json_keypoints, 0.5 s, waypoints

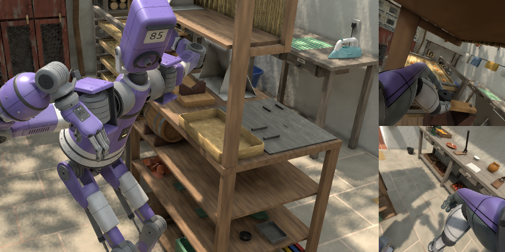R 239 -367 258, -18 18 -97, 98 5 -17, 80, tips 15 -1 124, 21 95 125, 4 94 125, -12 95 122. L -285 707 298, 30 83 -46, 88 -44 -21, 15, tips 16 -26 124, 15 -69 125, 7 -43 66, -10 -41 59. Base. Camera 1037 -1126 864, -48 76 -44, 83 55 5
{"right": {"points": [260.4, -389.2, 374.3, 189.4, -369.6, 267.1, 288.1, -364.4, 249.7], "thumb": [15.1, -0.9, 124.5], "index": [20.8, 94.5, 125.4], "middle": [4.0, 94.2, 125.4], "ring": [-12.4, 95.4, 121.7]}, "left": {"points": [-321.5, 606.8, 353.2, -269.8, 699.1, 293.9, -300.2, 714.3, 301.2], "thumb": [16.0, -26.4, 123.9], "index": [14.9, -68.7, 124.7], "middle": [6.8, -43.5, 66.1], "ring": [-10.3, -41.2, 58.6]}, "base": [0.0, 0.0, 0.000]}

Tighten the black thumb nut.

{"right": {"points": [261.1, -389.0, 373.9, 189.9, -369.7, 266.8, 288.6, -364.5, 249.2], "thumb": [15.3, -0.9, 124.7], "index": [21.1, 94.7, 125.6], "middle": [4.0, 94.1, 125.4], "ring": [-12.5, 95.2, 121.7]}, "left": {"points": [-336.4, 611.0, 352.8, -270.7, 694.4, 294.0, -300.2, 714.9, 301.5], "thumb": [15.7, -24.6, 124.3], "index": [15.0, -69.3, 124.7], "middle": [6.8, -43.5, 65.0], "ring": [-10.3, -41.3, 58.4]}}
